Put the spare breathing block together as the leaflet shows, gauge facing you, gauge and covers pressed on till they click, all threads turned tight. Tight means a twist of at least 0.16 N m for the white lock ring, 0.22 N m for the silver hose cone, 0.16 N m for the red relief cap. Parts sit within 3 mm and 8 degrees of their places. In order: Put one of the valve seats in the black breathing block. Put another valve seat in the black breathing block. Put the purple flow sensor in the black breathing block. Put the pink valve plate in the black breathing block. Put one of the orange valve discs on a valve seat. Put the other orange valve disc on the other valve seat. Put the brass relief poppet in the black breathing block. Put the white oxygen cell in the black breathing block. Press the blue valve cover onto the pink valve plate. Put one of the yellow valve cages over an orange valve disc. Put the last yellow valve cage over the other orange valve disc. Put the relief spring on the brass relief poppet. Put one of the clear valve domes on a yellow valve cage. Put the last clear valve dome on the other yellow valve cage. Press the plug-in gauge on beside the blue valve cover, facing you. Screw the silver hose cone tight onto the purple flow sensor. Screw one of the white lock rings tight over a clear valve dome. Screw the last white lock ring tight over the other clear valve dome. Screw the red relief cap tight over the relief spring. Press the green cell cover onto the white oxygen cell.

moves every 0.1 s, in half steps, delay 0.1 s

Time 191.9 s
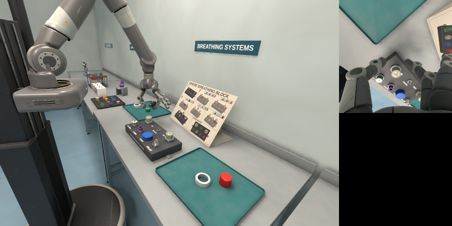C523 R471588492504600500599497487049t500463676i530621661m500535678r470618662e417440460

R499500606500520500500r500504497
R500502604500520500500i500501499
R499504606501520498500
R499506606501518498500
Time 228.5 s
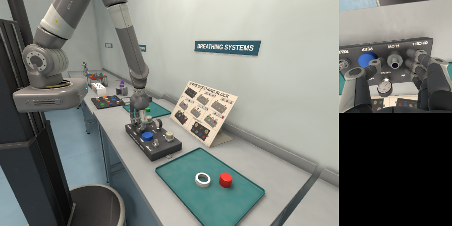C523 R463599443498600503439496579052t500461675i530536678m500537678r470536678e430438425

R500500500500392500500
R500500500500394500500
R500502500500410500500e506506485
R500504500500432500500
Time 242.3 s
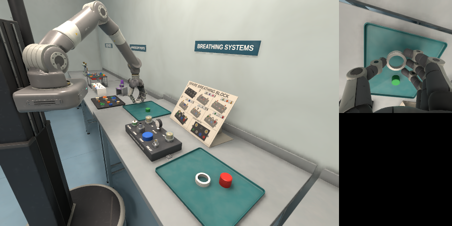C523 R437601558503600503566495575050t500465675i530529677m500538678r470529677e398464498

R536460405497428501500e543442430
R538466402497426501500e541450429
R537472399499424502500
R540476398499424502500
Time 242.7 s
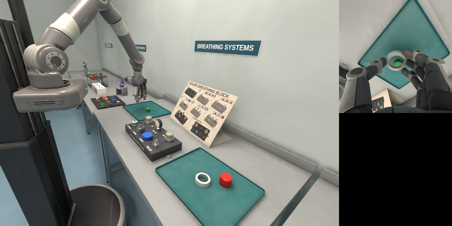C523 R445592537501600504516496599050t500465675i530528677m500538679r470529677e407450482

R541480397498424499500
R538484397498424499500
R537486399497424501500
R540488398499422502500
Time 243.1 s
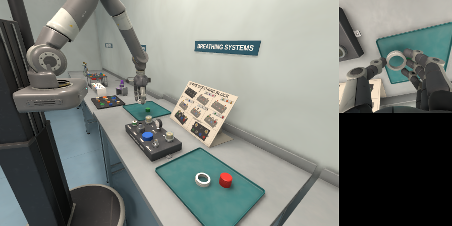C523 R454588511499600503452497587050t500465675i530528677m500538679r470529677e419441460

R541490397499422502500
R539492396498424499500
R538496397498424499500
R537500399500424500500
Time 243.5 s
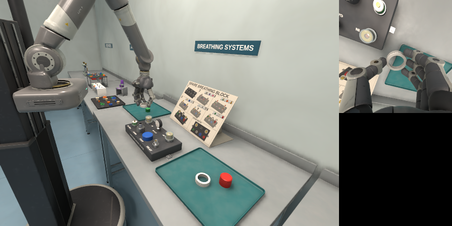C523 R463586489497600502411497545050t500465675i530528677m500538679r470529677e425438443

R536502405499428502500e519498442
R532506417498438499500
R519514446498458499500
R510518474500478500500
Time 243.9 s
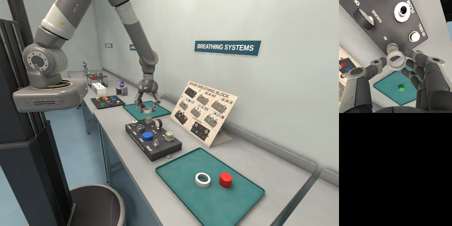C523 R469587472497600501400497504050t500465675i530528677m500538679r470529677e428438433

R506514490
R501508498498498499500
hold
hold
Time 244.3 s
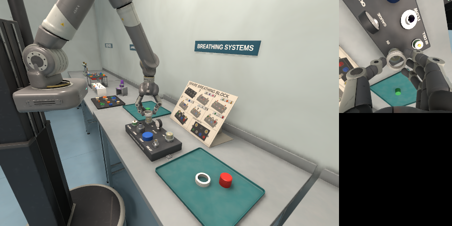C523 R470590470497600500400497497050t500465675i530528677m500538679r470529677e431440431

hold
hold
R503504499499500502500
R507508500500500504500
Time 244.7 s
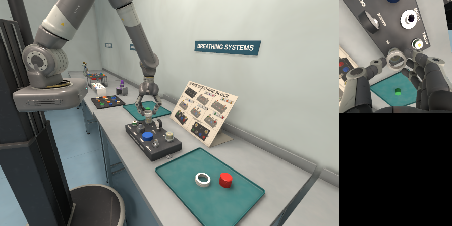C523 R470590470497600500400497497050t500465675i530528677m500538679r470529677e431440432

R507512500
R503516499
R501518503
R501520503
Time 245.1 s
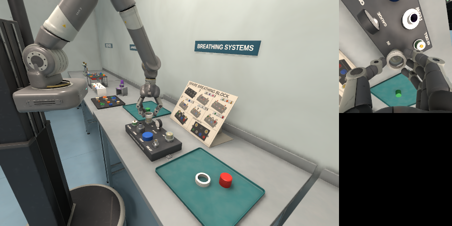C523 R471593470495600500400495497050t500465675i530528677m500538679r470529677e434442432

R501522498
R501522498
R500520500
R497520501
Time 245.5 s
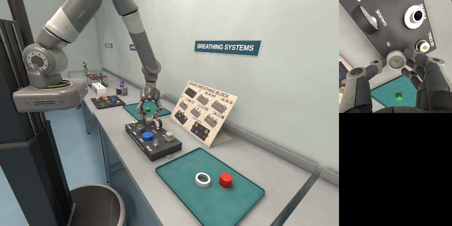C523 R472598470495600500400495497050t500465675i530528677m500538679r470529677e437445433

R500518500
R500514500500504500500
R501508498500518500500
R501502498500536500500
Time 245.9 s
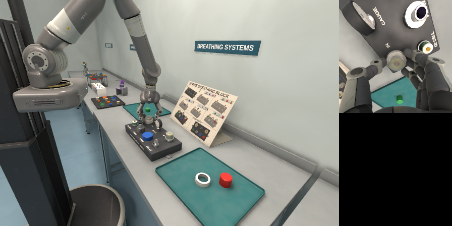C523 R471601470495600500400495500050t500465675i530528677m500539679r470529677e439447435

R499500497500558500500
R499500497500578500500
R499502497500594500500
R498502496500606500500
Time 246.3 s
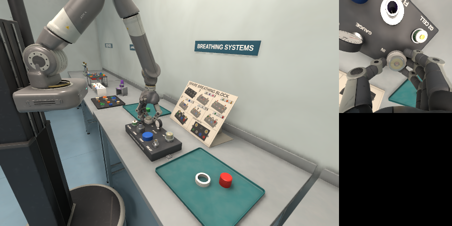C523 R471601469496600503418495557050t500465675i530528677m500539679r470529677e437446438

R498500496500610500500e478490534
R497500498500610500500
R497502498500610500500
R497502498500612500500
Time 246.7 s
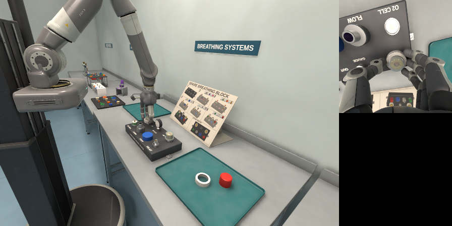C523 R471601469499600505478495597050t500465675i530528677m500539679r470529677e433444443

R496500500500612500500
R496500500500610500500
R496502502500610500500e470502552
R496502502500610500500
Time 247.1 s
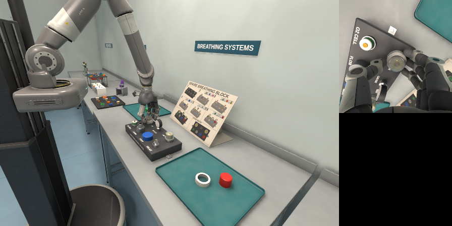C523 R470601469503600505559495580050t500465675i530528677m500539679r470529677e428443452

R496500502500610500500
R498502503500610500500
R498502503500612500500e463518569
R500502504500612500500
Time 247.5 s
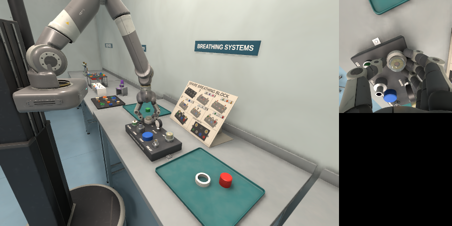C523 R470601469505600500600495496050t500465675i530528677m500539679r470529677e419446468

R501502503500610500500
R501502503500610500500
R502502504498610499500
R503502502498612499500
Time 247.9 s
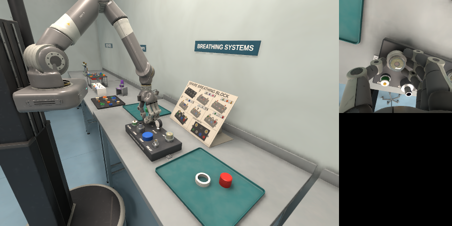C523 R470602470504600497571495429050t500465675i530528677m500539679r470529677e413450479

R504502500500610500500
R504502500500610500500e472550558
R504502500500612500500
R504502498500612500500
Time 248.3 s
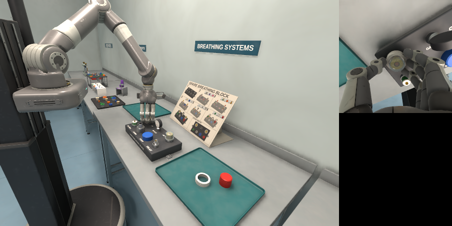C523 R470602471500600495493495400050t500465675i530528677m500539679r470529677e405460492

R504502498500610500500
R505502496500610500500
R503502495500612500500
R503502495500608500500
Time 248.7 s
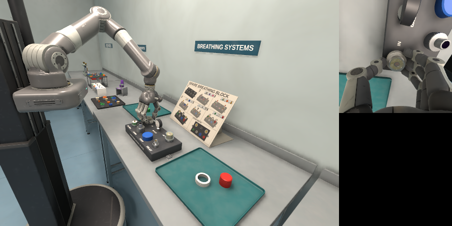C523 R471602470496600497420495440050t500465675i530528677m500539679r470529677e402470501

R503502495500592500500e492544526
R500502496500570500500t500506499m500487497
R499502497500538500500
hold
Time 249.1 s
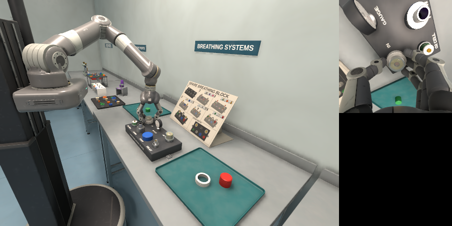C523 R471602470495600500400495499050t500465676i530528677m500539679r470529677e400479506

R501500498500502500500
hold
hold
R499500497t500505499m500490498
R499498497500498500500t500502500m500497500
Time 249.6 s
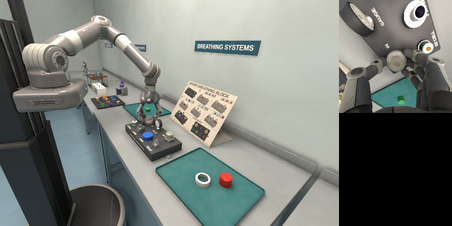C523 R471602470495600500400495501050t500465676i530528677m500538678r470529677e400480506

R497498498500494500500t500499500i500501500m500501500r500501500
R497498498500490500500t500498500i500503500m500502500r500502500
R497498498500476500500t500497500i500504500m500503500r500504500
R496500500501460498500t500496500i500505500m500505500r500505500
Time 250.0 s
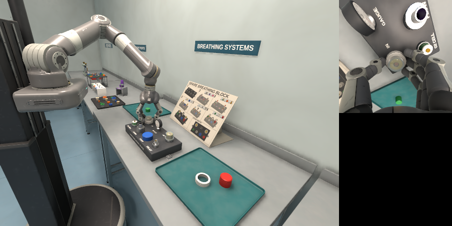C523 R471601470495600499401495491055t500462676i530531677m500540679r470530677e400478506

R496502500501438498500t500493500i500511501m500506500r500511501
R498500499500418500500t500492500m500502500r500510501
R498500499500402500500m500499500
R500500500500392500500t500498499i500503500
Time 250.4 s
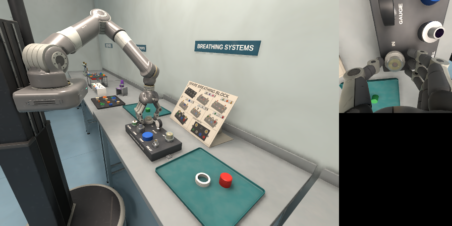C523 R470601469497600498417496444066t500455676i530540678m500545679r470540678e401473503

R500498500500388500500t500501500i500502500m500498499
R501498498500388500500r500501500e517458462
R501500498500388500500
R500500500500388500500
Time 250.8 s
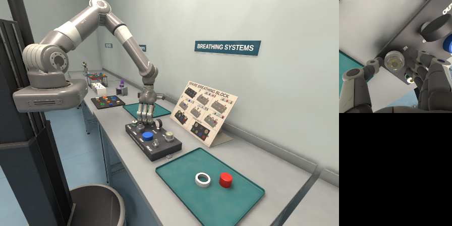C523 R470602469499600496488496401064t500455676i530542678m500542678r470542678e405463494

R502498501500388500500
R500498500500388500500
R500500500500388500500
R500500500500388500500e533470447
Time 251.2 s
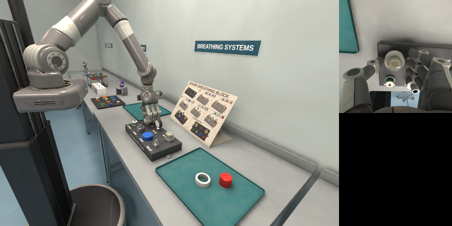C523 R471602469503600497576496435064t500455676i530542678m500542678r470542678e413451480

R500500500500388500500
R499500502499388502500
R500498500499388502500
R502498501502388501500
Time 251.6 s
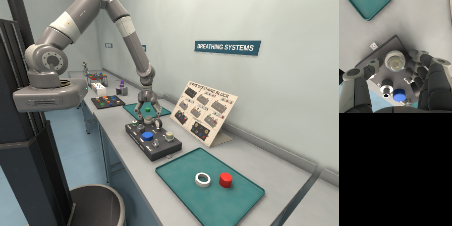C523 R471602470504600500599496516064t500455676i530542678m500542678r470542678e420446468

R500500500502390501500
R500500500500390500500e526492455
R500500500500388500500
R498500499499388502500
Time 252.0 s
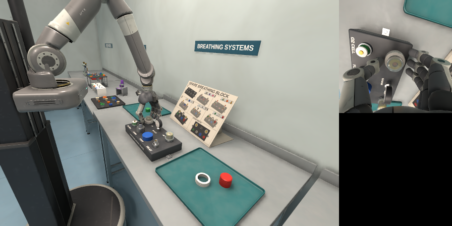C523 R471601470502600503552496586064t500455676i530542678m500542678r470542678e426444457

R500500500500388500500
R500500500500390500500
R500500500500390500500
R500500500499388502500e520504465
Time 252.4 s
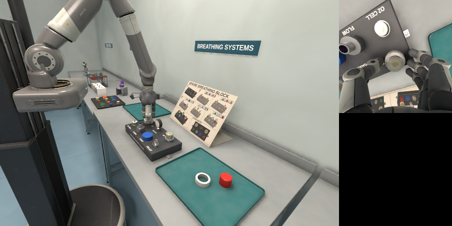C523 R471601470500600503468497595064t500455676i530542678m500542678r470542678e432444447

R498500499499388502500
R498500499502388501500
R500500500502388501500e517506471
R501500498500392500500
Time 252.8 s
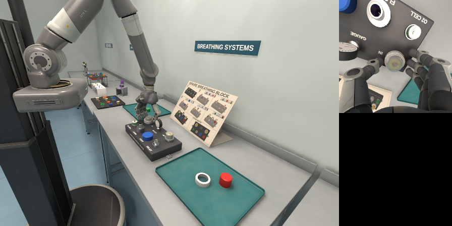C523 R470601470497600502412496547064t500455676i530542678m500542678r470542678e435445441

R499500502500408500500
R500500500500430500500
R501500498500462500500
hold
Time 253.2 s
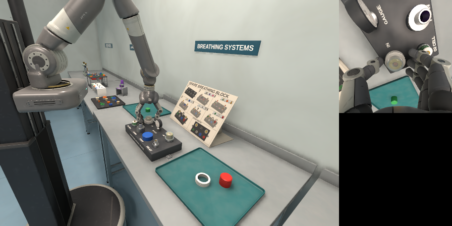C523 R471601470496600499401496484064t500455676i530542678m500542678r470542678e438446436

R497500501
hold
hold
hold
Rt500509500i500492500m500492500r500492500
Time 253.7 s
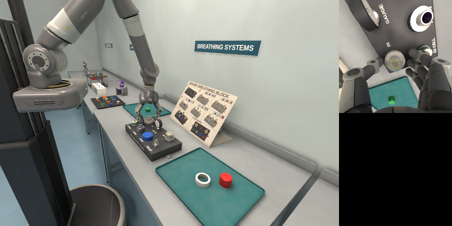C523 R470601470496600499401496484064t500455676i530542678m500542678r470542678e438446436

R500502500t500512500i500488500m500488500r500488500
R500504500t500512500i500488500m500488500r500488500
R500504500500502500500t500499500i500488500m500501500r500488500
R498504499500516500500t500503499i500502500m500498500r500502500
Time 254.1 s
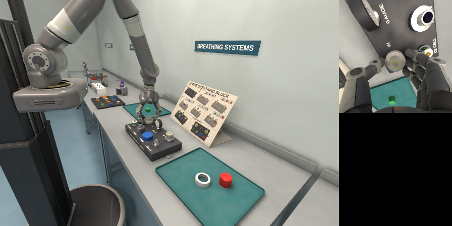C523 R471602470497600499401497484052t500461677i530531678m500537678r470531678e438446436

R498504499500534500500t500506498i500503499m500496499r500503499
R500502500500554500500t500508498m500495499
R500500500500574500500
R500500500500590500500t500508499i500499500m500494499r500498500
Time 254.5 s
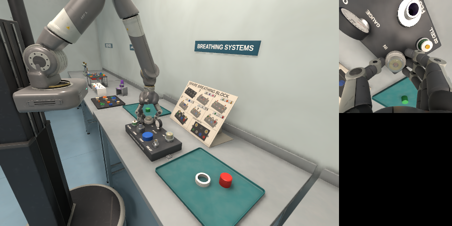C523 R471602470497600501401497517052t500462676i530532677m500537678r470532677e437446438

R498500499500602500500r500498500
R498500499500606500500
R498500499500606500500i500499500e482496536
R498500499500608500500m500493499
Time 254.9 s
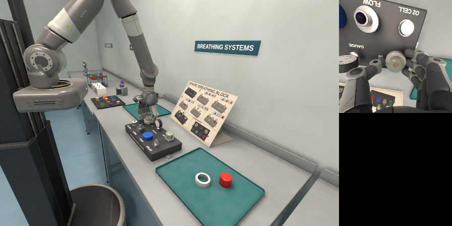C523 R471602469498600503442497581051t500462676i530531677m500537678r470530677e434445443

R498500499500606500500
R498500499500606500500
R497502501500606500500
R499500502500606500500e475502548
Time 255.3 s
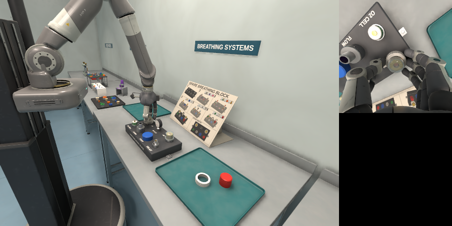C523 R470602469501600503520496598051t500463676i530531677m500538678r470530677e430444451

R499500502500606500500
R499502502500606500500
R499500502500606500500
R499500502500606500500
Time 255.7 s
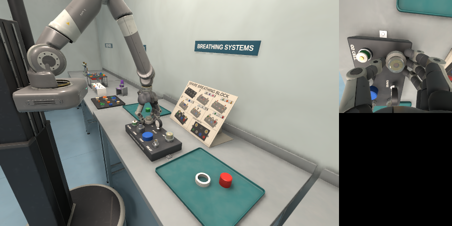C523 R470602469503600502590496543051t500463676i530531677m500538678r470530677e423445464

R502502501500606500500
R502502501500606500500
R502500501498606499500e462526566
R502500501498606499500
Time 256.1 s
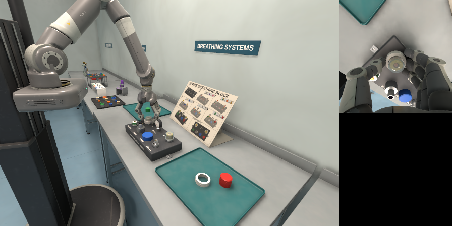C523 R470602470503600499593497463051t500463676i530531677m500537678r470530677e416449476

R502502501500606500500
R503502499500606500500
R503500499500606500500
R503502499500608500500
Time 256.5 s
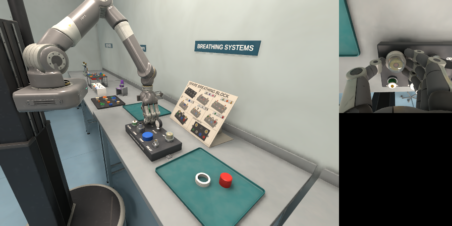C523 R470602470501600497545497411051t500463676i530531677m500537678r470530677e411455485

R501502498500608500500e471548550
R501500498500606500500
R501502498498606499500
R502502497500606500500
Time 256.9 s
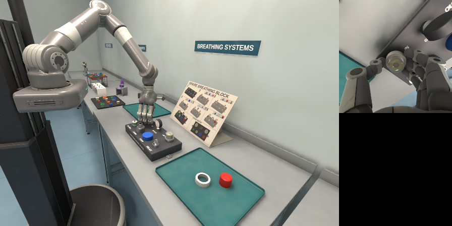C523 R471602470499600497465497406051t500463676i530531677m500537678r470530677e404464496

R502500497500606500500
R500502496500606500500
R500502496500604500500
R500502496500588500500
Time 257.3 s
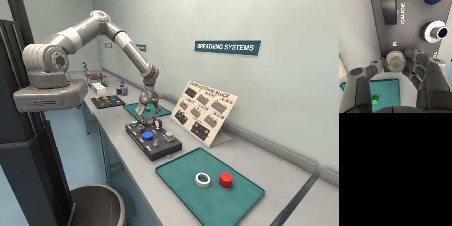C523 R471603470497600499408497461051t500463676i530531677m500537678r470530677e401474503

R499502497500568500500
R499500497500538500500
hold
hold
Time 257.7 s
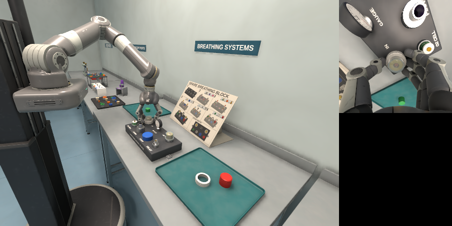C523 R471603470497600500400497503051t500463676i530531677m500538678r470530677e399480507

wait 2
Rt500503499m500496499
R498498499t500501500m500499500
R497498498500496500500t500498500i500502500m500501500r500502500
R497496498500490500500t500497500i500503500m500503500r500503500
R498496499500476500500t500497500i500505500m500504500r500505500
